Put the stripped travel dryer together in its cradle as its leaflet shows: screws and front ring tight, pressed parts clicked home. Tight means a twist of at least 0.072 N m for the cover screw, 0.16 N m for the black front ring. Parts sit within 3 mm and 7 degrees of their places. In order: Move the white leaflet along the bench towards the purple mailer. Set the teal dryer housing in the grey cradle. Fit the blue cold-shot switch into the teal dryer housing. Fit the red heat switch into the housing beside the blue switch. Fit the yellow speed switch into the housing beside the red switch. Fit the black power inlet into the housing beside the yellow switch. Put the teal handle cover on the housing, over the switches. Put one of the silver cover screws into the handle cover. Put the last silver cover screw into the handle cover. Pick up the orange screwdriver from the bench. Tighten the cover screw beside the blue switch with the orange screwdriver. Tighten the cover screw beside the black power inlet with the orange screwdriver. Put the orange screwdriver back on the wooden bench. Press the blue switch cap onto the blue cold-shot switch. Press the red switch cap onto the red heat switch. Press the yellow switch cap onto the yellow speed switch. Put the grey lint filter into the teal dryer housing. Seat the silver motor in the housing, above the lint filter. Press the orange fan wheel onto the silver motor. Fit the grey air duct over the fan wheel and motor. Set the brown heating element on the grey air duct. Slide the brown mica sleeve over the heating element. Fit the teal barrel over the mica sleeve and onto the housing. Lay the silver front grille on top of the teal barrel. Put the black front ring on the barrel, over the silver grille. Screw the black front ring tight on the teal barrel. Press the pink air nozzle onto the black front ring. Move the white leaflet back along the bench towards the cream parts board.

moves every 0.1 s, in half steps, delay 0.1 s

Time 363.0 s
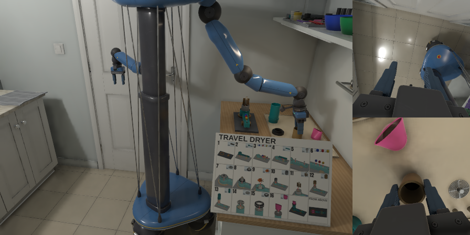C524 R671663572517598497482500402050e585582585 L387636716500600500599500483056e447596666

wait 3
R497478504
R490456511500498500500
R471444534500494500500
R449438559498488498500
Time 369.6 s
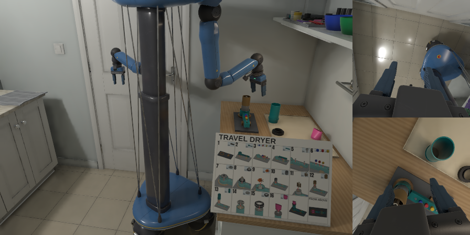C524 R635630637527595515546500411074e549595597 L387636716500600500599500483056e447596666

R598526464509522479500
R581526469506516485500
R562526475504512488500
R543524484
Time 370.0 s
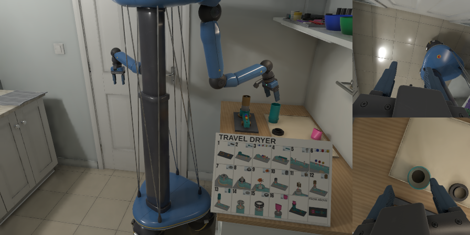C524 R654635630540591515534500406074e555594597 L387636716500600500599500483056e447596666

R524520491501502496500
R511510496
hold
hold
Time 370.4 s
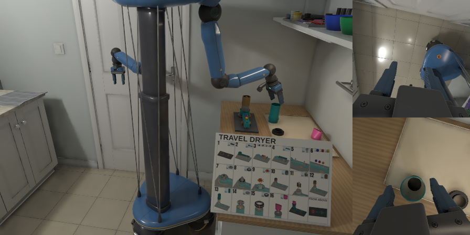C524 R657638628541590515534500406074e557594597 L387636716500600500599500483056e447596666

hold
hold
R500516500
R500532500
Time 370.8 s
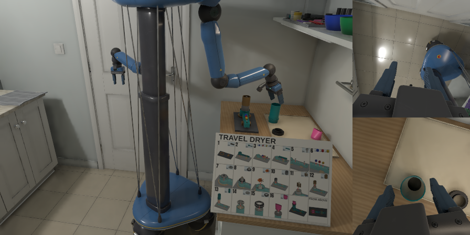C524 R657639629541590515534500406074e556594597 L387636716500600500599500483056e447596666

R498536500
R498532500
R500524500
R500514500
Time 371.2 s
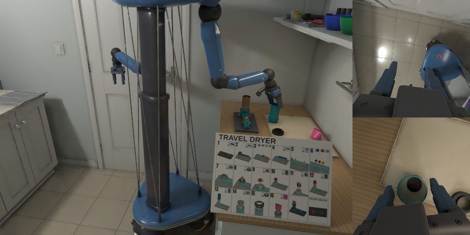C524 R657646629541590515534500406074e556594597 L387636716500600500599500483056e447596666

hold
hold
R500500500500502500460
R500500500500502500460
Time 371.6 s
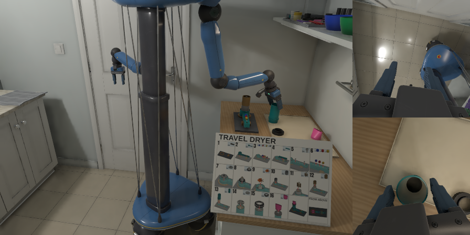C524 R657648629541590515533500406074e556594597 L387636716500600500599500483056e447596666

R500498500500500500460
hold
hold
R500500498500500500460
